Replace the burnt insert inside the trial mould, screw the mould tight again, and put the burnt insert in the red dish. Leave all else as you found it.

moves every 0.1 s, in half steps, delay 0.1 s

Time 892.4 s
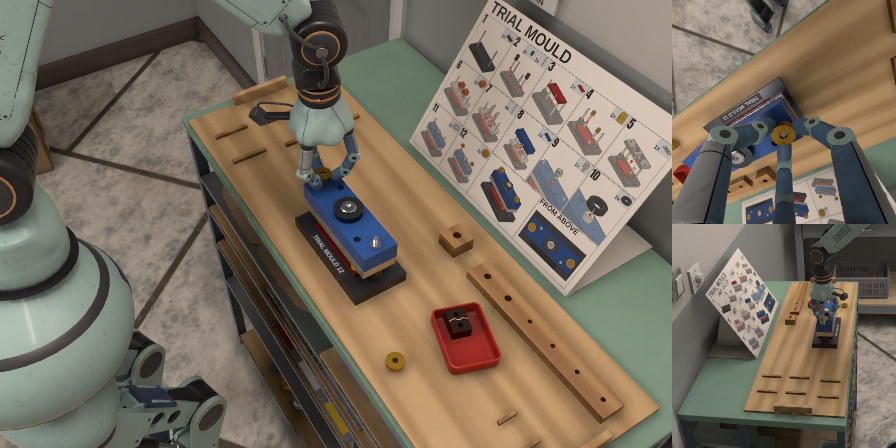C548 R490681436500600500571500571022t500481647i516510647m485509646e422563425

R498498500500618500500
R498500502500616500500
R498500502500620500500
R498500502500620500500
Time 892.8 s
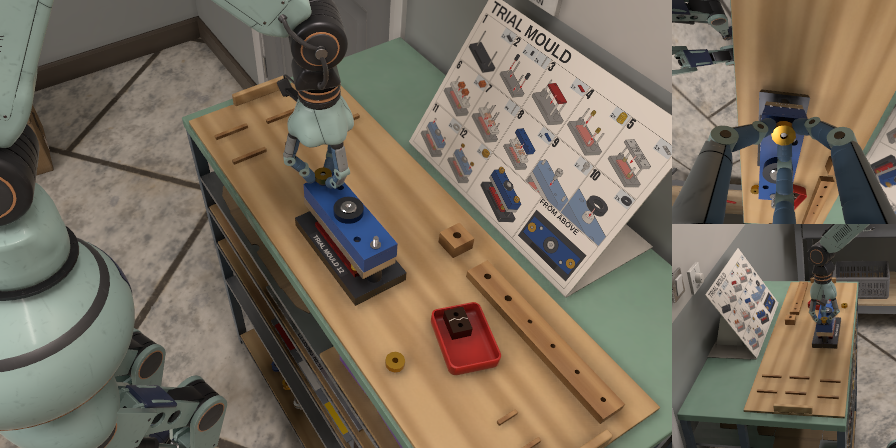C548 R490681435500600500599500489022t500481647i516510647m485510646e422563425

R498500502500618500500i489492494m510491494
R498500502502618500500
R500500502502618500500
R500500502500618500500
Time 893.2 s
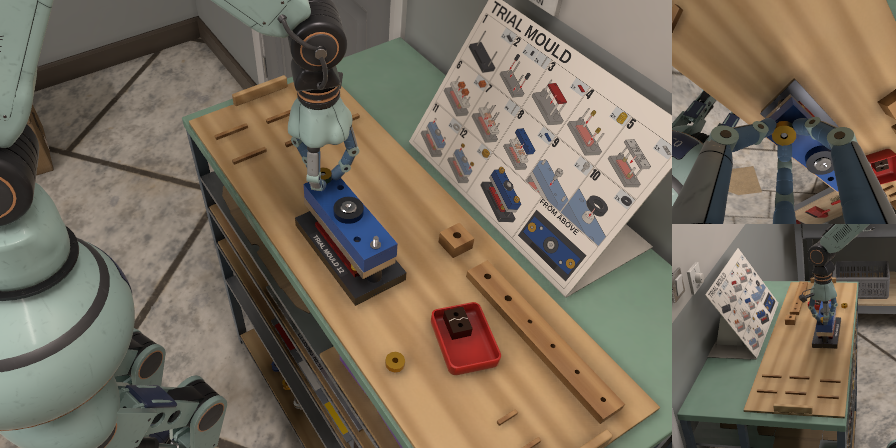C548 R490681435500600500554500416022t500481647i516511647m485510646e422563425

R500500502500620500500
R500500502500620500500
R500500502500618500500
R500500502500618500500
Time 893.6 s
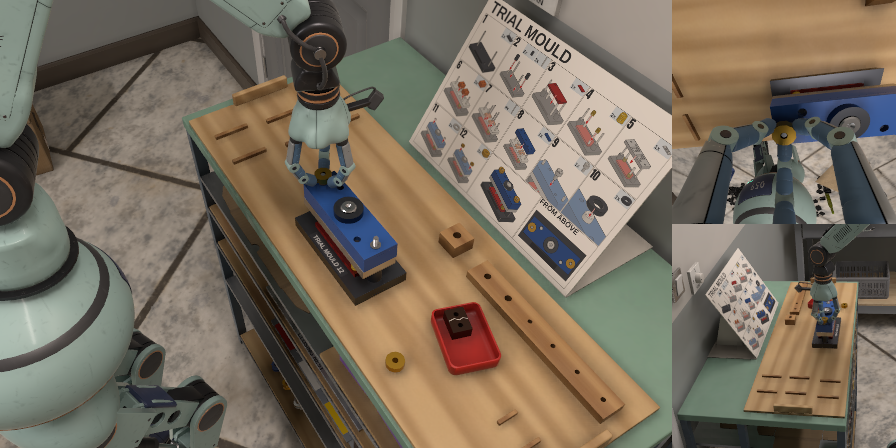C548 R489681435500600500468500405022t500481647i516510647m485510646e422563425

R500500502500618500500
R500500502500610500500t500507497i491494496m507493496
R500500502500570500500t500502499i497498499m502498499
R500500502500514500500t500499500i501501500m499501500
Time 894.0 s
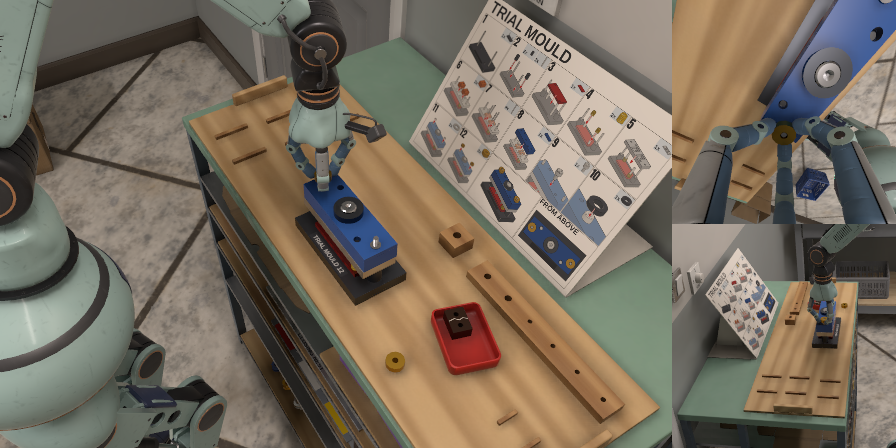C548 R489681436500600500409500459022t500481647i517510647m485510646e422563425

R500500500500452500500t500497500i502502500m497502500
R502500500500406500500t500495500i504503500m495502500
R502500500500386500500t500495499i505501499m495502500
R500500500500382500500t500497499i503501499
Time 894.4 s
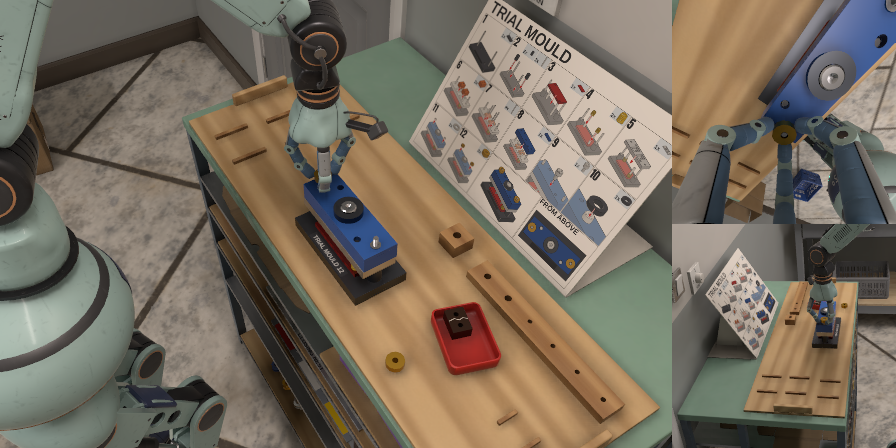C548 R489681436500600500427500432029t500477647i519513647m482511646e422563425

R500500500500382500500t500499500i501500499
R500500500500382500500
R500500500500382500500t500501500m499500500
R500500500500382500500
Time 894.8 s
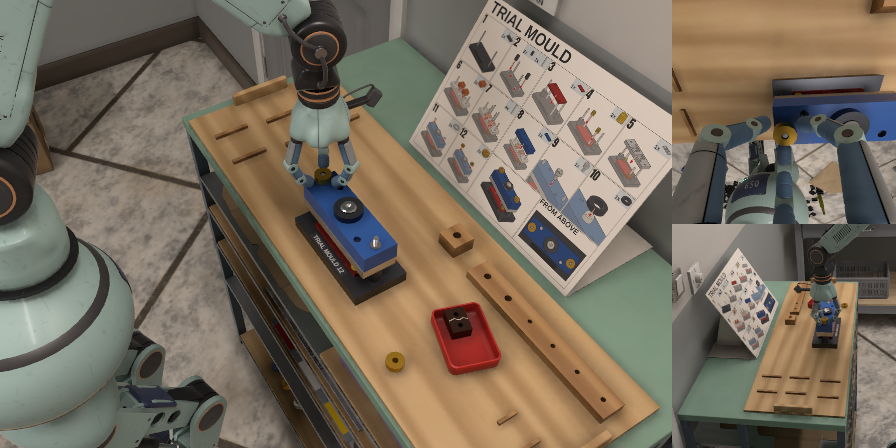C548 R490681436500600500518500402034t500474647i522513646m479513646e422563425

R500500500500382500500
R500500500500382500500
R500500500500382500500
R500500500500382500500
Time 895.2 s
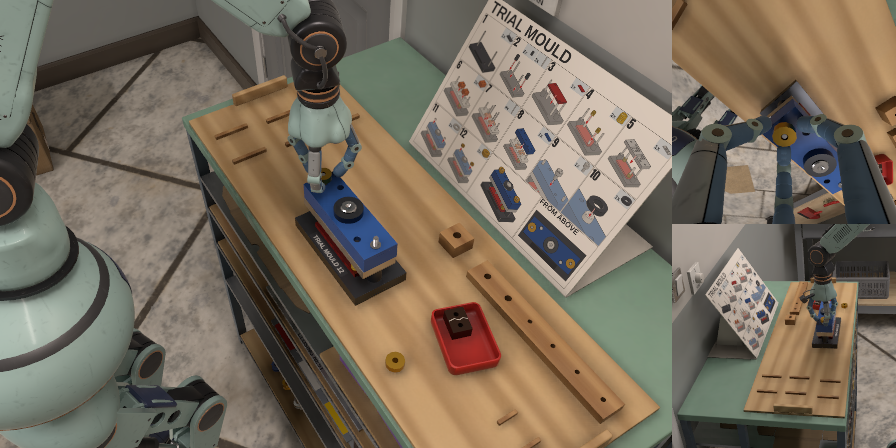C548 R490681436500600500588500452034t500475646i522513646m478512646e422563425

R500500500500382500500
R500500500500382500500
R500500500500382500500
R500500500500382500500
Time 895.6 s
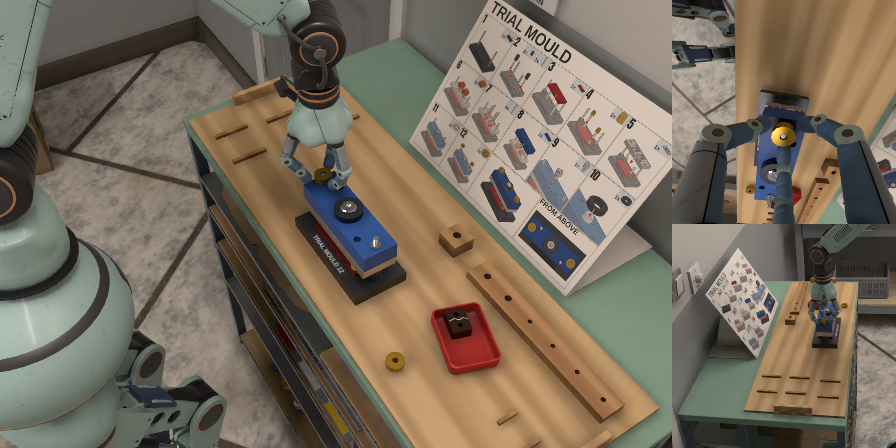C548 R490681436500600500593500538034t500475646i522513646m478512646e422563425

R500500500498382500500
R500500500498380500500
R500500500500382500500
R500500500500382500500
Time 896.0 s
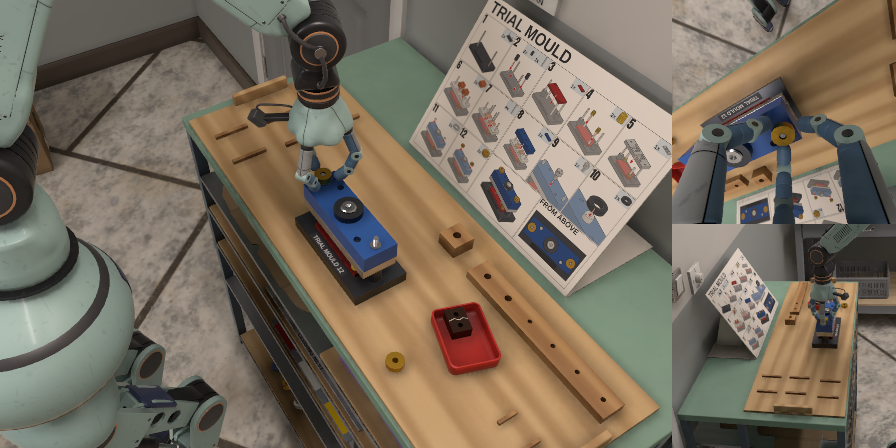C548 R489681436500600500528500596034t500475646i522513646m478512646e422563425

R500500500500384500500
R500500500500382500500
R500500500500382498500
R500500500500380498500
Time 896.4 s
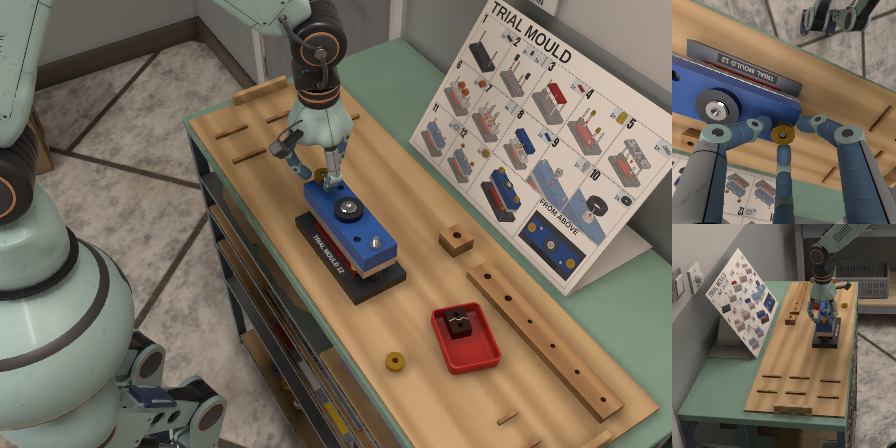C548 R490681436500600500444500583034t500475646i522513646m478512646e422563425

R500500500498380500500
R500500500498390500500t500504500i497498500m504498500
R500500500500432500500
R500500500500474500500t500504500i497498500m504498500
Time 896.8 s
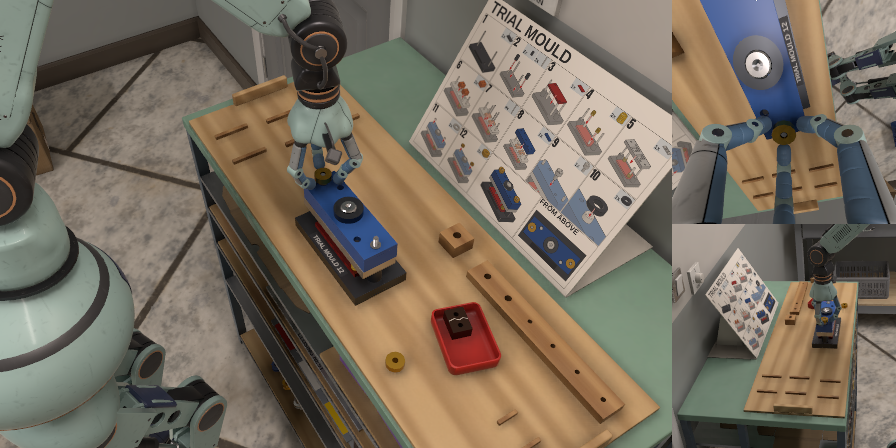C548 R490681436500600500401500515031t500477646i520512646m480512647e422563425

Rt500504500i497498500m504498500
R500500500500500500500t500499500i497498500m504498500
Ri501500500m504498500
Rt500502499i499499499m501499499
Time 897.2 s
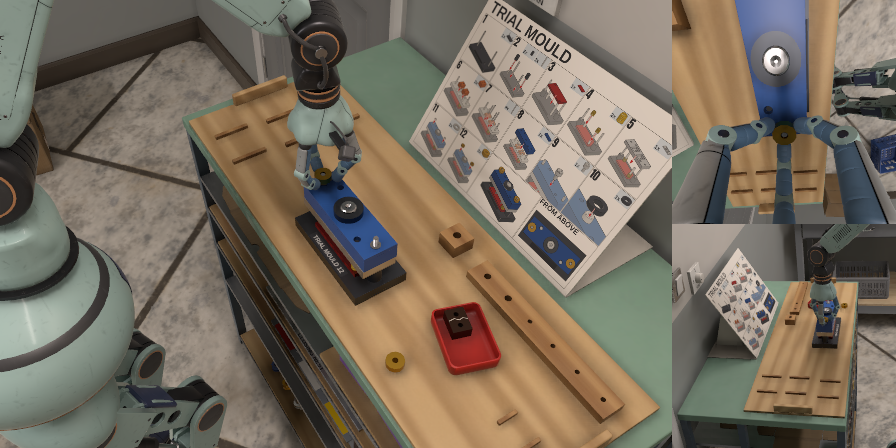C548 R490681436500600500400500510025t500478647i518511647m484510647e422563425

R500500500500508500500t500506498i495497497m505497497
R500500500500550500500t500508498i491495497m508496496
R500500500500594500500
R500500500500614500500i492496497m508495496
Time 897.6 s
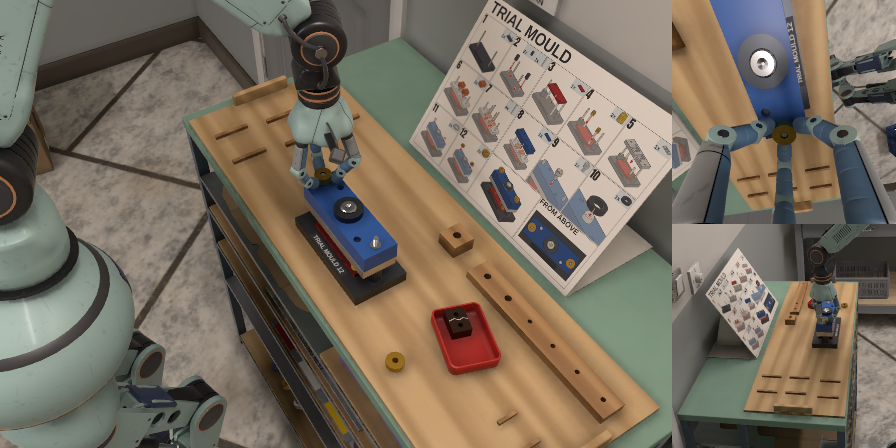C548 R490681436500600500410500544023t500480647i518510646m485509646e422563425

R500500500500618500500t500507497i490496496m508494496
R500500500500620500500t500508496i489496495m509493495
R500500500502620500500t500509496i489495495m510493495
R500500500502620500500
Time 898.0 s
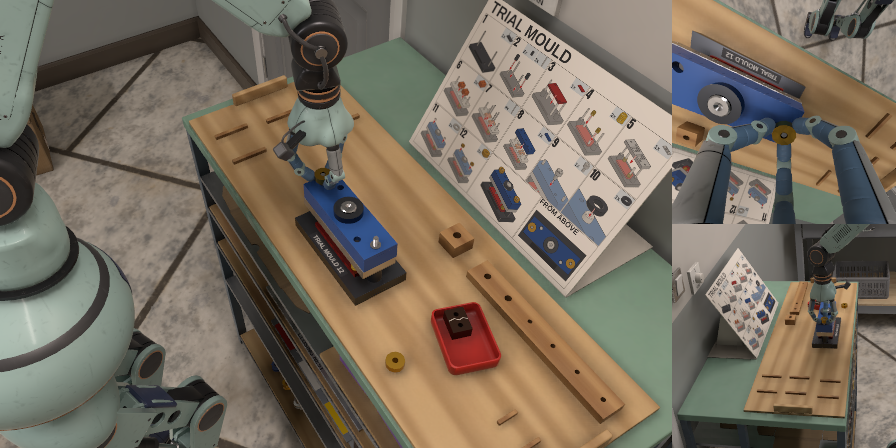C548 R490681436500600500478500598022t500480646i517510646m484509646e422563425

R500500500500618500500
R500500500500618500500
R500500500500620500500
R500500500502618500500
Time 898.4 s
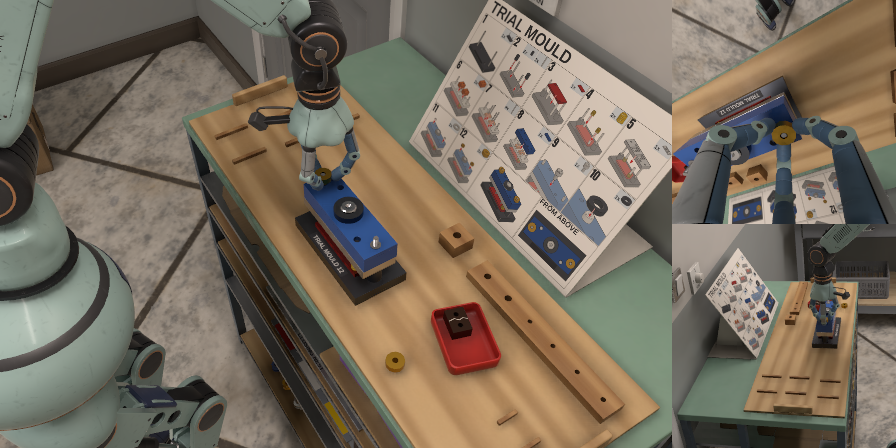C548 R490681435500600500563500578022t500480646i517510646m484509646e422563425

R500500500502618500500
R500500500500618500500
R500500502500618500500
R500500502502620500500
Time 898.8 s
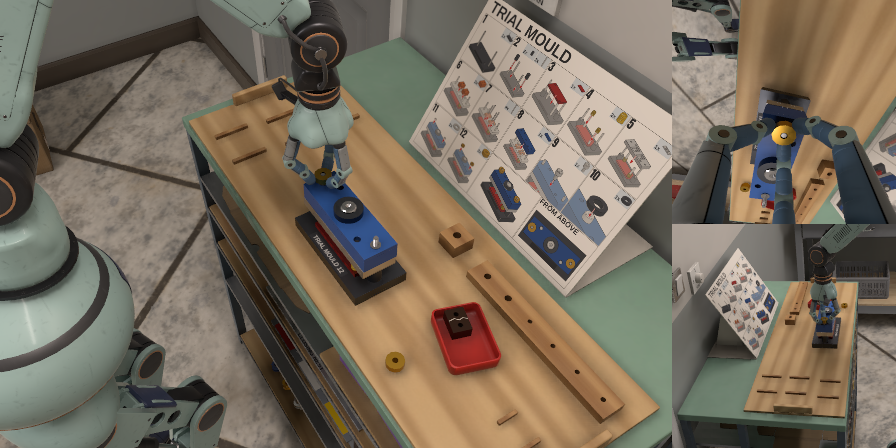C548 R490681435500600500600500500022t500480646i517510646m484509646e422563425

R500500500502618500500
R500500500500620500500i490496496m510494495
R500500500500618500500
R498500502500618500500
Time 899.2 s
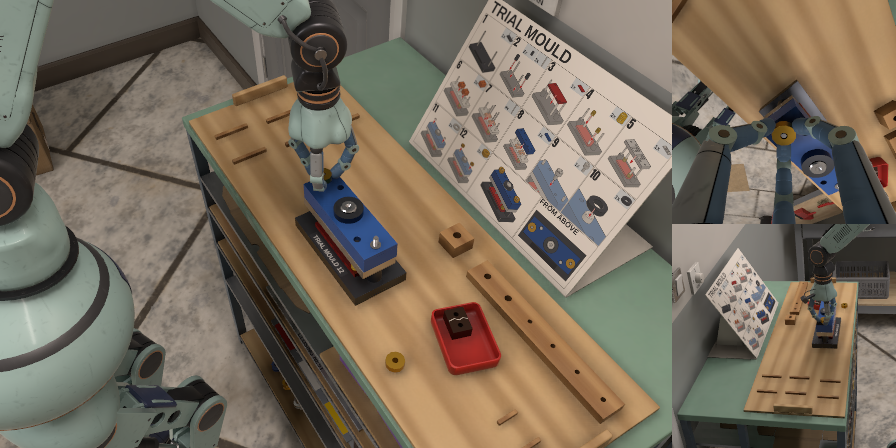C548 R490681435500600500563500422022t500480646i517510646m484509646e422563425

R500500500500620500500
R500500500502616500500
R500500500502620500500
R500500500500620500500
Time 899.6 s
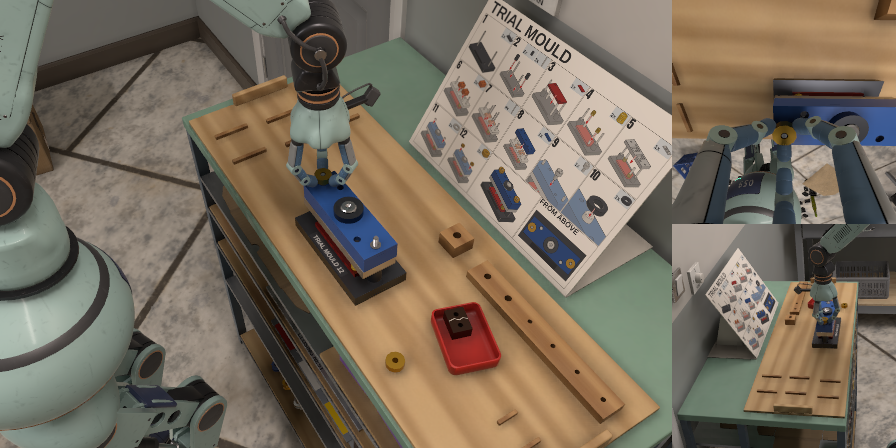C548 R489681435500600500479500402022t500481646i517510646m484509646e422563425

R500500502500620500500i489496495m511493495
R500500502500618500500
R500500500500610500500t500506498i491497496m508495496
R500500500500566500500t500502499i497499499m503498499
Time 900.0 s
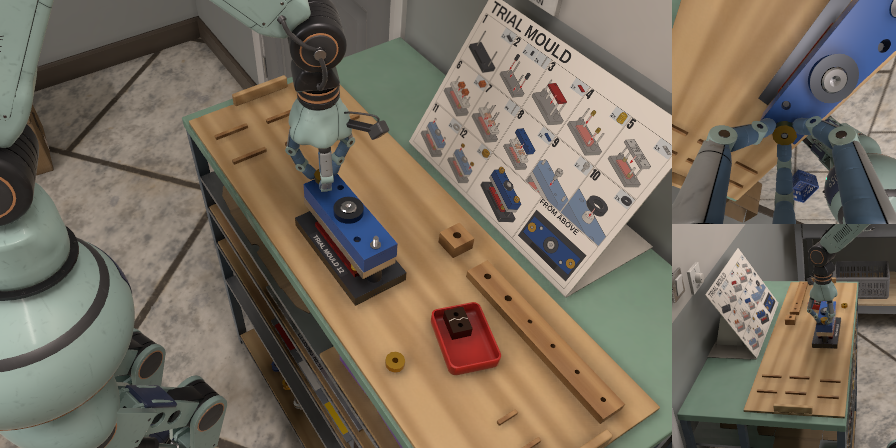C548 R490681436500600500411500454022t500481646i517510646m484509647e422563425

R500500500500514500500t500499500i501500500m499500500
R500500500500454500500t500497500i503501500m497502500
R500500500500406500500t500496500i503502500m496502500
R500500500500384500500
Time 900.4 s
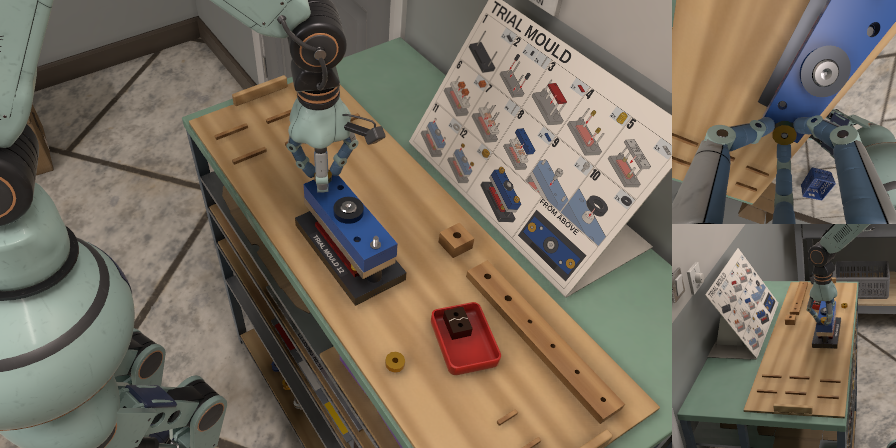C548 R490681436500600500426500432029t500477646i519511646m482511647e422563425

R500500500500382500500t500499500m497502500
R500500500500382500500t500499500
R500500500500380500500i501500500
R500500500500382500500
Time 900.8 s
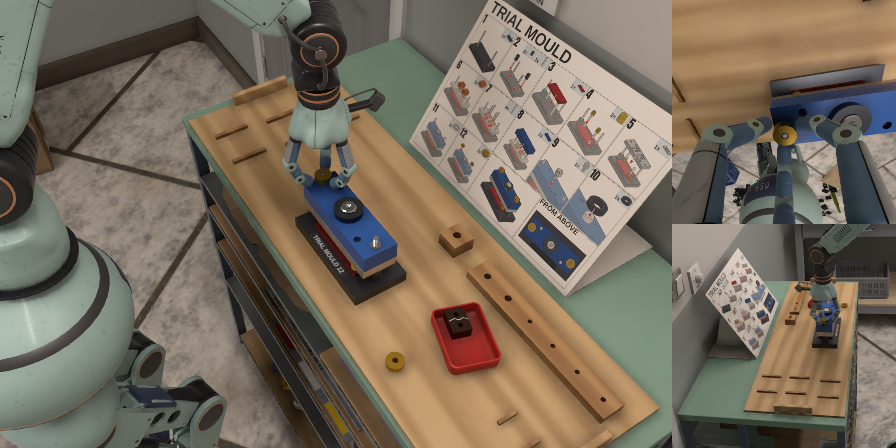C548 R489681436500600500506500400033t500476646i521512647m479513647e422563425

R500500500500382498500
R500500500500384498500
R500500500500382500500
R500500500498380500500
